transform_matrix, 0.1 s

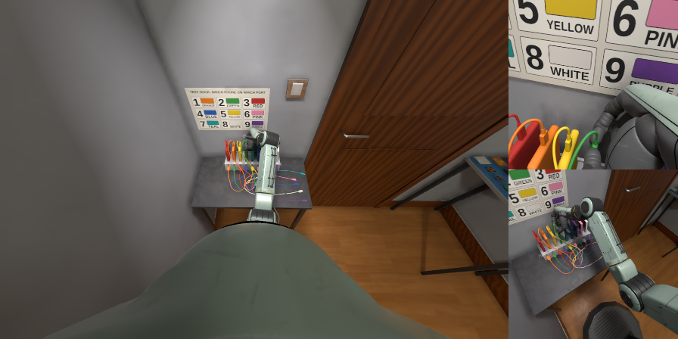R 764 63 942, 9 49 -87, 99 -10 4, 0, tips 23 42 128, 26 68 130, 8 54 76, -13 52 67. Base. Camera 100 1 1644, 58 1 -82, 2 -100 0
matrix: 0.064 0.994 0.086 0.764 0.869 -0.098 0.486 0.063 0.491 0.044 -0.870 0.942; gripper: 0.000; thumb: 0.023 0.042 0.128; index: 0.026 0.068 0.130; middle: 0.008 0.054 0.076; ring: -0.013 0.052 0.067
base: 0.000 0.000 0.000

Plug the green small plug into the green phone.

matrix: 0.067 0.995 0.079 0.764 0.870 -0.097 0.484 0.065 0.489 0.036 -0.871 0.930; thumb: 0.025 0.059 0.120; index: 0.028 0.051 0.120; middle: 0.008 0.054 0.075
